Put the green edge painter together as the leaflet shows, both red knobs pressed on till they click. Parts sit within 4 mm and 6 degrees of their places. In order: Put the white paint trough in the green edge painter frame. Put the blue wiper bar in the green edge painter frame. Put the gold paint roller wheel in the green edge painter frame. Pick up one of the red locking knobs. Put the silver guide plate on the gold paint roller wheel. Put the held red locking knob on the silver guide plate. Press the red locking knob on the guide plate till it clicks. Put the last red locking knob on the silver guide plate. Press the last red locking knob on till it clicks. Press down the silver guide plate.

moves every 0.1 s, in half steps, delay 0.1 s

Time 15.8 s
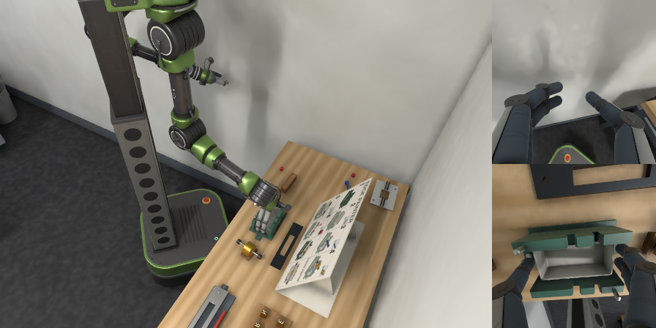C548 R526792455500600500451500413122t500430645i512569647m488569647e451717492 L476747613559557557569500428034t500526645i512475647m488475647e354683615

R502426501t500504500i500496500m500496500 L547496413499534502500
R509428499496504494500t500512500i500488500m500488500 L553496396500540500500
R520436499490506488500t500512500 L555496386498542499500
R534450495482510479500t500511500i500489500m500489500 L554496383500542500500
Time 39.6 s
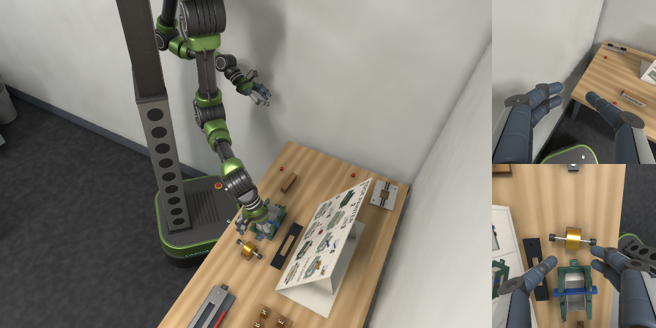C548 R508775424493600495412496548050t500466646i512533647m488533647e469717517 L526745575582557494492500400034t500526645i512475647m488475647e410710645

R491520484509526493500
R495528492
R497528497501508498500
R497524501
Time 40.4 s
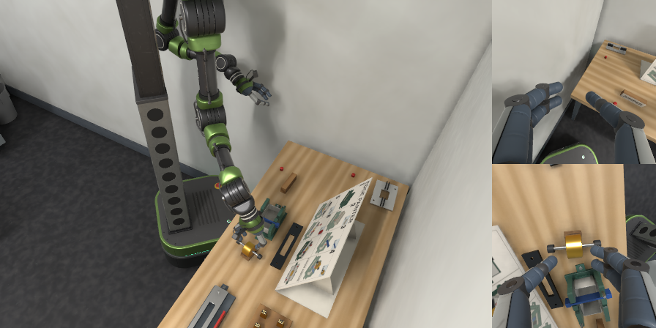C548 R507782421497600502423497563050t500466646i512533647m488533647e470717513 L526745575582557494492500400034t500526645i512475647m488475647e410710645

hold
R497512503501500498500
R494524504
R494534504
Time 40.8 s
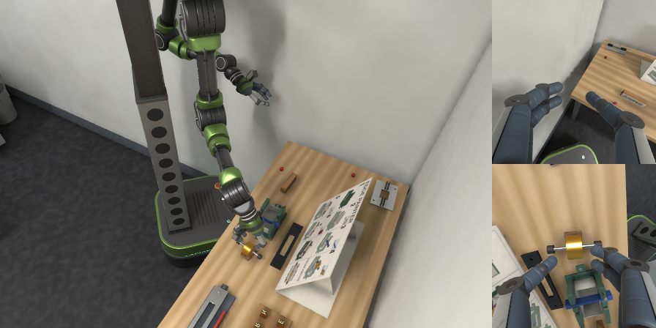C548 R506784421498600502422497563050t500466646i512533647m488533647e470717513 L526745575582557494492500400034t500526645i512475647m488475647e410710645

R497534503
R497530501
R497524501t500505500i500495500m500496500
R497518501t500512500i500487500m500488500
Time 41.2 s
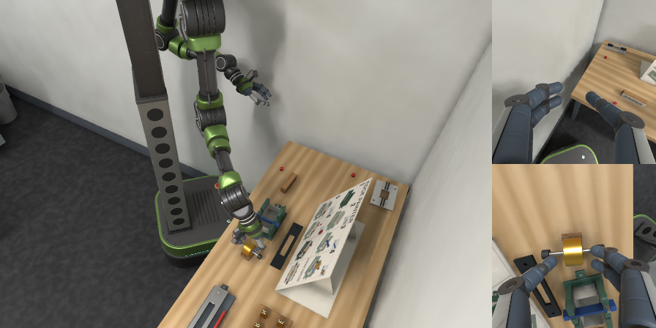C548 R506790421498600502423497563048t500467646i512532647m488532647e471717513 L526745575582557494492500400034t500526645i512475647m488475647e410710645

R499512502500500500500t500513500m500488500
Rt500512500i500488500m500488500
Rt500501500i500494500m500495500
Rt500502499i500498499m500499500
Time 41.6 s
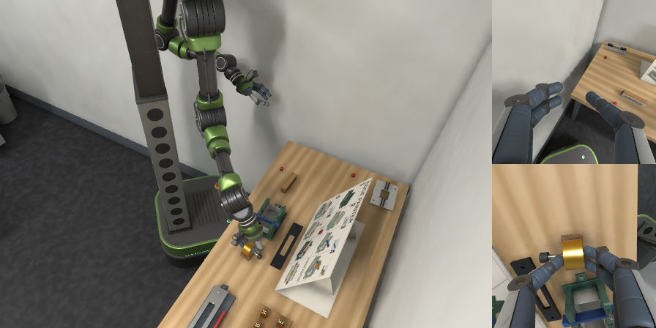C548 R506791421498600502423497563027t500478646i512521648m488521647e471717513 L526745575582557494492500400034t500526645i512475647m488475647e410710645

R499502502t500516493i500488495m500490496
Rt500530486i500479491m500480492
Rt500537479i500471486m500473487
Rt500535481i500471487m500473488
hold
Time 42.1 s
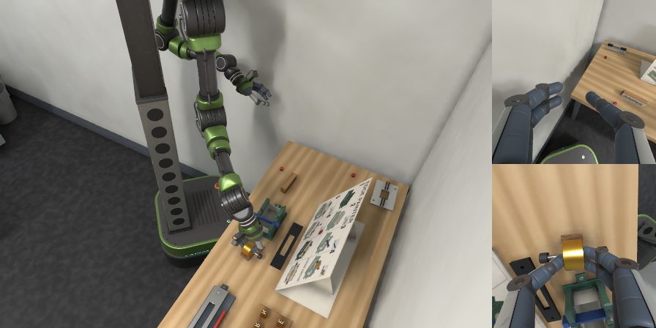C548 R506792421498600502423497563023t500479645i512520647m488520646e471717512 L526745575582557494492500400034t500526645i512475647m488475647e410710645

hold
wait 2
R497480501
R497458501
R501430503
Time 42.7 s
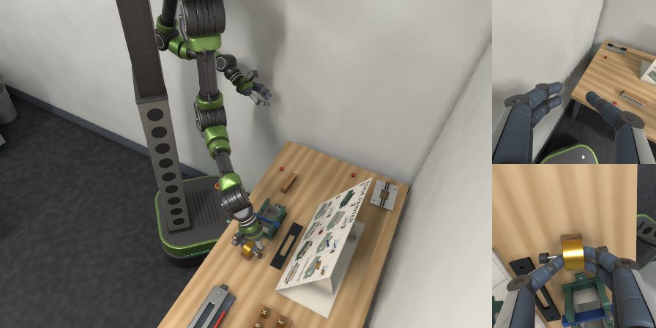C548 R506790421497600502422497563023t500480644i512520647m488520646e471717513 L526745575582557494492500400034t500526645i512475647m488475647e410710645

R505414508
R517402528502496501500
R528402551501494503500
R545422574503490503500
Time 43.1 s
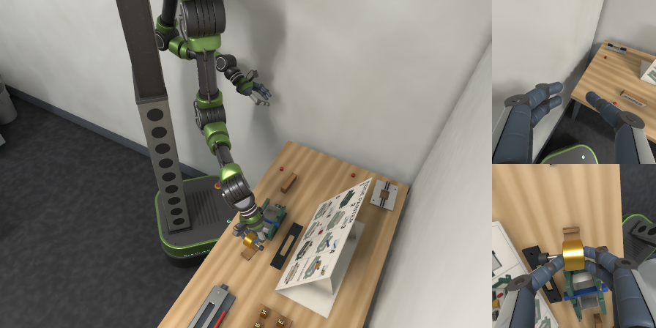C548 R508775425497600503421496562023t500480644i512520647m488520646e470717517 L526745575582557494492500400034t500526645i512475647m488475647e410710645

R556448591504486506500
R563476602504484506500
R564492605504484506500
R561500601504484506500
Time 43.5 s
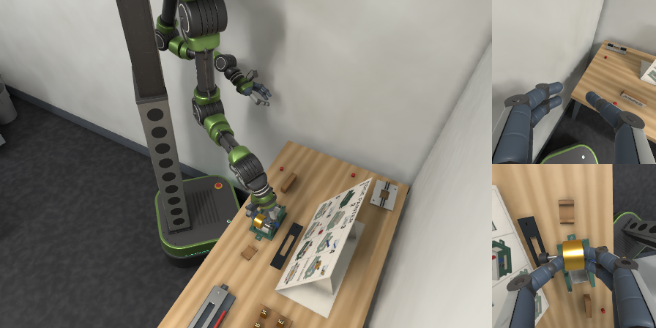C548 R518769441493600504417492555023t500480644i512520647m488520646e466717524 L526745575582557494492500400034t500526645i512475647m488475647e410710645

R556502591504486506500
R542510566505490504500
R523520541
R508524518
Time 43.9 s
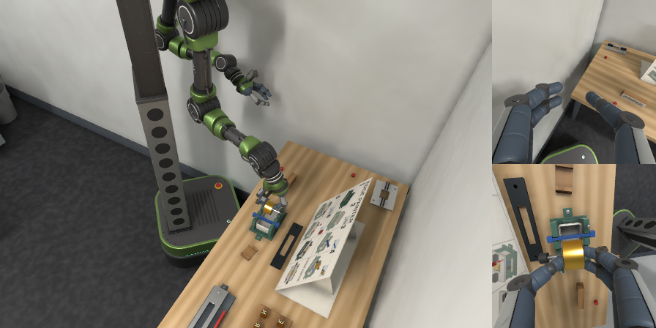C548 R526771454490599505414488549023t500480644i512520647m488520646e462717526 L526745575582557494492500400034t500526645i512475647m488475647e410710645

R502520507
R499512502
R499508502
R499506502
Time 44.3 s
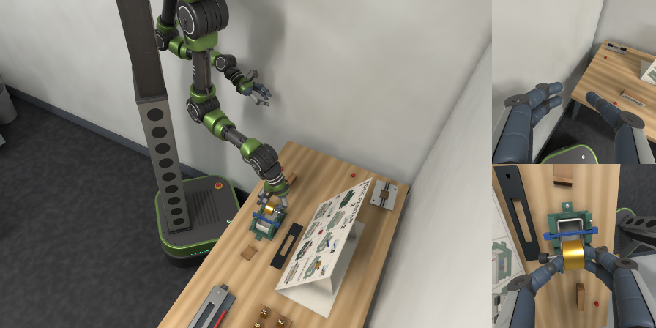C548 R527774454490599506414488549023t500480644i512520647m488520646e462716526 L526745575582557494492500400034t500526645i512475647m488475647e410710645

Rt500534482i500471486m500472487
R498500499
R498500499
hold
